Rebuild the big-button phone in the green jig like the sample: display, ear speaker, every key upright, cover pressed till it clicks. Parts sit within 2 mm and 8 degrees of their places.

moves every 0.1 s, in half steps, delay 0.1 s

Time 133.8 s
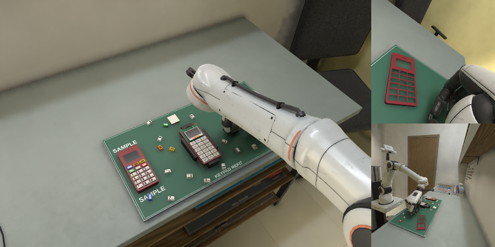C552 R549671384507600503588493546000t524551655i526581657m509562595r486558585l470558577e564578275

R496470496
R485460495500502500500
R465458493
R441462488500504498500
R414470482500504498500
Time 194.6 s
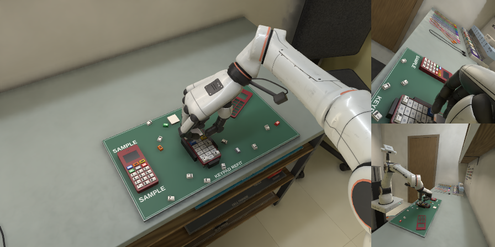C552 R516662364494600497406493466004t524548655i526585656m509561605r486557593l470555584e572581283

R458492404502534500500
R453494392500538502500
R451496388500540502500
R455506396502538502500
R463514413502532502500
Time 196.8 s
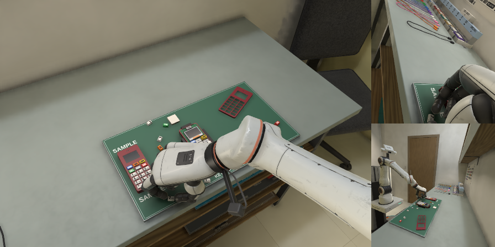C552 R499672327494600501401493515004t524548655i526585656m509561605r486557594l470556585e581568243

hold
Rt500505500i500496500
hold
Ri500495500
Rt501499500i500499500
Rt501501499i500498499m500500498r500500498l500500498
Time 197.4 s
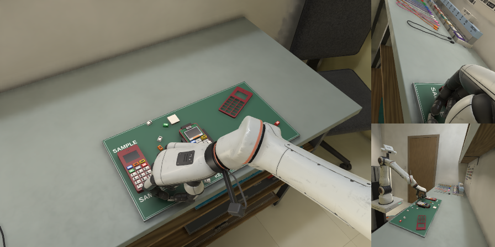C552 R499672327493600501401493515000t524552655i525583657m509561605r486557594l470556585e581568243

Rm500500496r500500496l501500496
Rt500503499i500497499m500500495
Rm500500495r499500496l501501496
Rm500500496r499501496
Rm500501497l500501497
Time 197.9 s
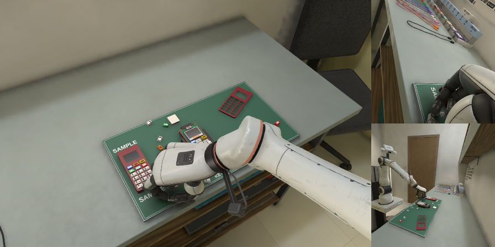C552 R499672327494600501401493515000t524551655i525582657m509562598r486558588l470557579e581568243

hold
R500494500m500501498r500501498
R500482500
R504470504500498500500
R509460511500492500500
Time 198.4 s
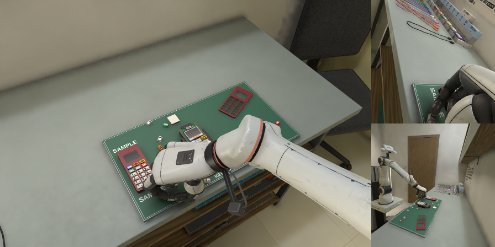C552 R499669327494600501401493514000t524551655i525582657m509563595r486559585l470557577e581568242

R521458526500484500500
R533460547500472500500
R545470568498460500500
R557486585498450498500
R559500587498450498500
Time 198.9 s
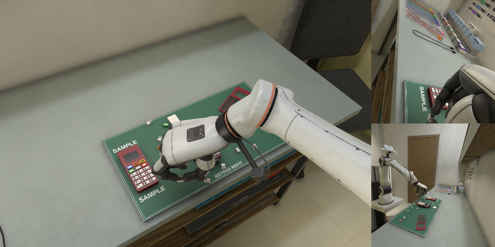C552 R507660339493600501401493489000t524551655i525582657m509563595r486559585l470557577e577570258

R552506575498456498500
R540510558498466498500
R526514538498478498500
R516518521498486498500
R507516509500492498500
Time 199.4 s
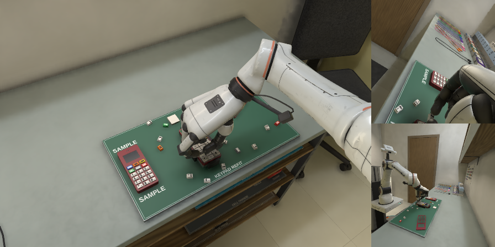C552 R518663355493600497410492457000t524551655i525582657m509563595r486559585l470557577e573578278

R504512504
hold
R502500500
hold
hold
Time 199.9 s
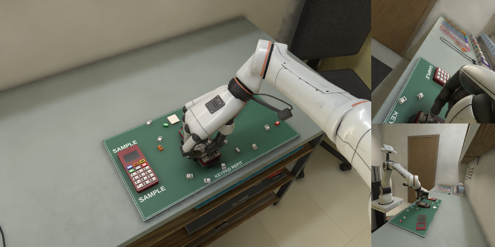C552 R518664356494600497410493456000t524551655i525582657m509563595r486559585l470557577e573578279

hold
R502504498500502500500
R502508498500506500500
R500508498
hold
R502500498
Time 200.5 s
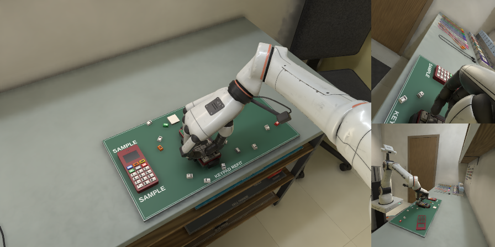C552 R518666356494600497409493458000t524551655i525582657m509563595r486559585l470557577e573578279

hold
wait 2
Rt500501499i500498499
Rt499500500i500499500
Rt500499500i500501500
Rt500498500i500502500
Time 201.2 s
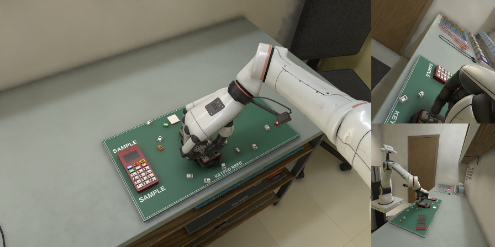C552 R518666356494600497409493458000t524551655i525582657m509563595r486559585l470557577e573578279

hold
Rm500500503r500500503l500500502
Rm500498505
Rm500498506r500501504l500500504
Rm500499505r500500503
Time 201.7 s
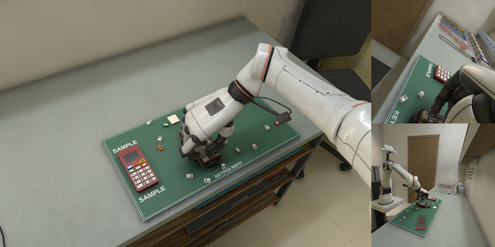C552 R518666356494600497409493458003t524549655i525584657m509561599r486558588l469557579e573578279

Rr500500503
Rm500501503r500500503l500500502
R500492498t501499500i500501500r500499502
R500480498m499501502r500499502l501499502
R504476500500502500500t500499500
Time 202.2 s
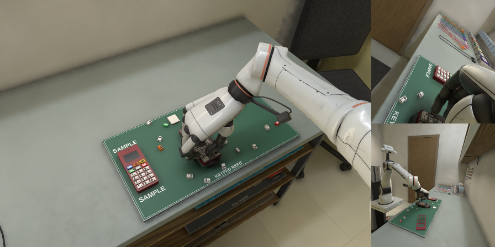C552 R518664355494600497409493458004t525549655i525585657m509562604r486558593l469557583e573578279

R510480503500508500500i500500499m500500501r500499501
R519488510500518500500
R532492517500530500500
R544494522500544500500
R555494529502556500500
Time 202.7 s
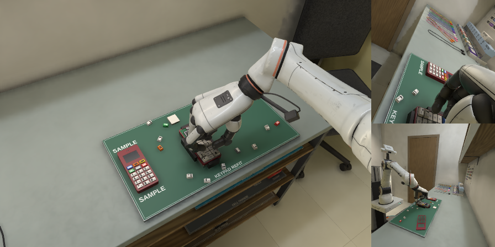C552 R524662359494600498402494480004t524548655i526586656m509562605r486557594l470556584e577575274

R561494532502564500500
R563496532502566500500
R563496532504564500500
R561496532504564500500
R561496532504564500500
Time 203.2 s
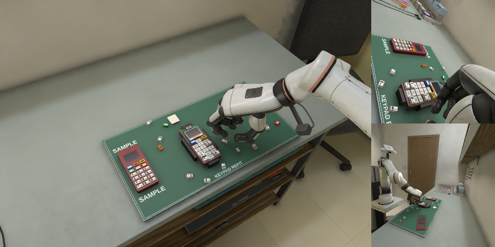C552 R541661369494600501408494539004t524548655i526586656m509562605r486557594l470556584e582571261

R561498532504564498500
R561498532504564498500
R559500532504564498500
R557500530504562498500
R553500527502558498500
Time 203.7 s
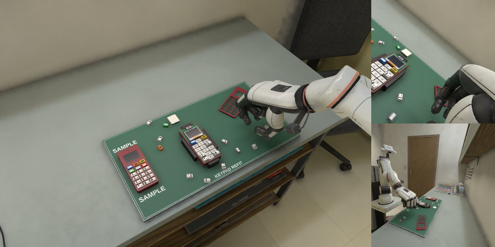C552 R557661378496600505446494584004t524548655i526586656m509562605r486557594l470556584e583569251

R551504525502554498500
R545510524504548496500
R538520520504542496500
R526526516502530496500
R517528510502518496500
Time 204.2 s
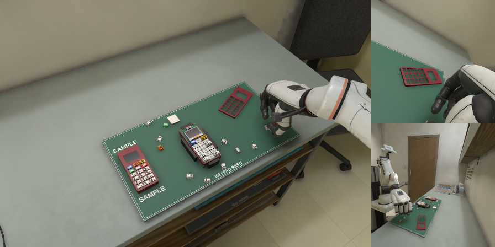C552 R569665384498600506485494599004t524548655i526586656m509562605r486557594l470556584e583569251

R509524505502510498500
R504516500502504498500
R502508498
hold
hold
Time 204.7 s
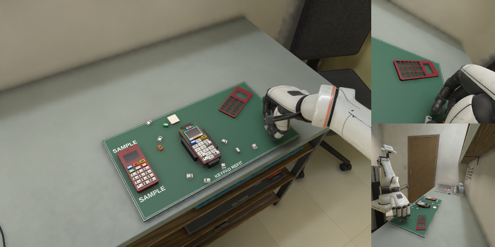C552 R570669385500600507489493599004t524548655i526586656m509562605r486557594l470556584e582569252

R500506500
R500514500
R500514500
R500506498
hold
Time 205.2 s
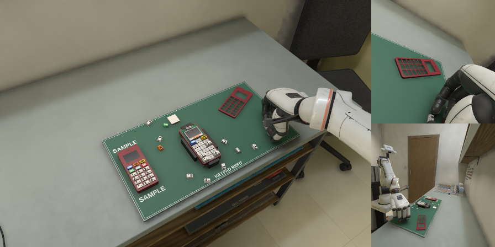C552 R570672385500600507489493599004t524548655i526586656m509562605r486557594l470556584e582569253

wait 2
Rt500503500i500498500
Rt500505500i500495500
hold
Rt500504500i500495500
R502500500t500500499i500498499
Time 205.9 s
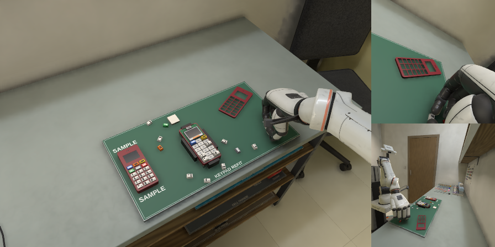C552 R570672385500600507489493599000t524551656i525583658m509561605r486557594l470556584e582569253

Rt501501498i501497498m500500496r500501496l500500497
Rm500499495r500500496
Rt500504499i500497499r500500496l501501496
Rt500504499i500497499m500500496r500500496l501501497
hold
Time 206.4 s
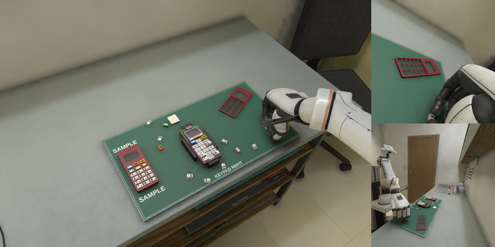C552 R570672385500600507489493599000t524551655i525582657m509561599r486557588l470557579e582569253

Rm500501497r500501497l500501498
R500498498
R500488498m500501498r499501498l500500499
R500476498
R496464496500494500500
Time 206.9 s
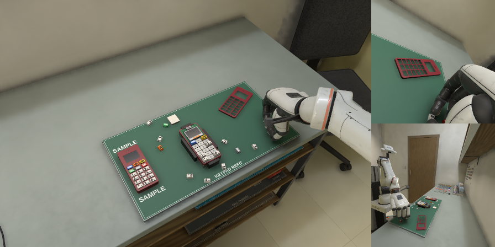C552 R570669385500600507489493599000t524551655i525582657m509562596r486558585l469557577e582569252

R489460493500488500500
R481458490500476500500
R472462483500464500500
R466474479498454500500
R462488478498450502500
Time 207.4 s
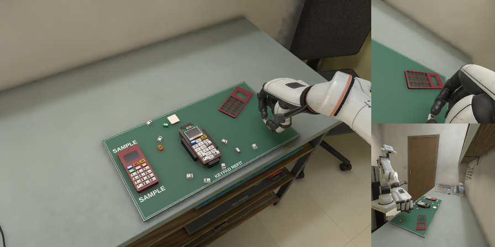C552 R564660381499600507463494593000t524551655i525582657m509562596r486558585l469557577e583568249

R458498478498446502500
R453498474498440502500
R449498471498434504500
R451498473498436504500
R449500473498436502500
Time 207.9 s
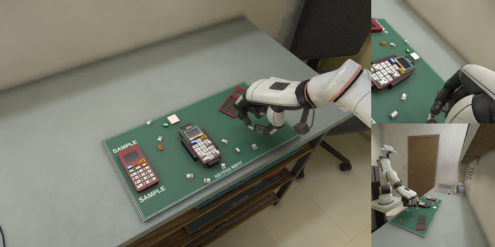C552 R551659374496600505419494559000t524551655i525582657m509562596r486558585l469557577e583570256

R447500469496434502500
R449502469496434502500
R449502471496434502500
R447504469496434502500
R447504469496436500500
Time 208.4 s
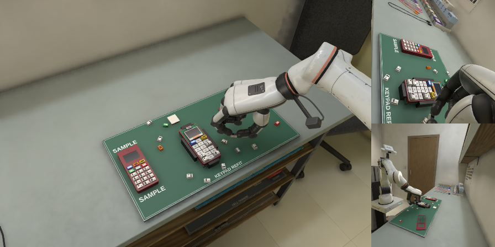C552 R535660366494600501400494495000t524551655i525582657m509562596r486558585l469557577e581574270

R451504471496440500500
R459504474496450500500
R470508481496462500500
R479514486496474500500
R487518491496484500500
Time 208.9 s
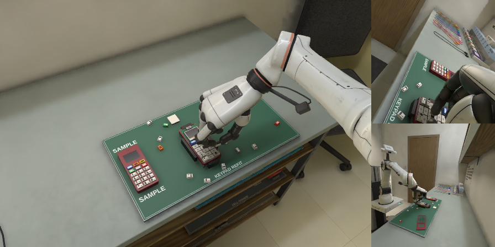C552 R527661361494600498408494460000t524551655i525582657m509562596r486558585l469557577e576579280

R495518494498492500500
R500512496
R500504498
hold
hold
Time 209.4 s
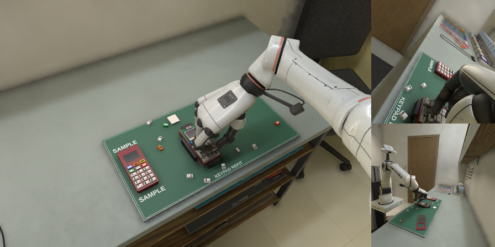C552 R526664360494600497410494457000t524551655i525582657m509562596r486558585l469557577e575580282

R502498498
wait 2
R502504498
R502508498
R502508498
R502504498
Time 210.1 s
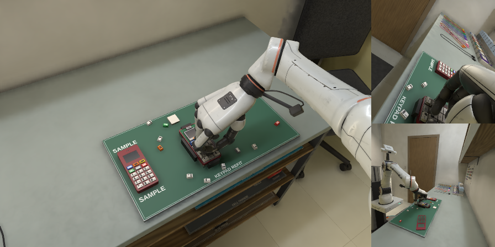C552 R526666360494600497410494457000t524551655i525582657m509562596r486558585l469557577e575580282

R500502498
hold
hold
hold
Rt500501500i500498499
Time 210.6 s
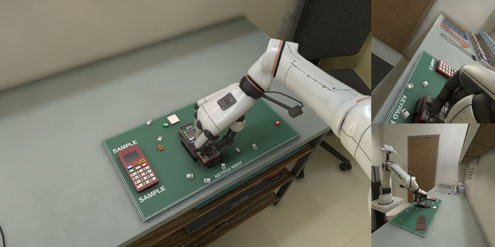C552 R526666360494600497410493457000t524551655i525582657m509562596r486558585l469557577e575580282

Rt500499500i500499500
Ri500501500
Rt500498500i500502500
hold
Ri500502500m500500501r500500501l500500501
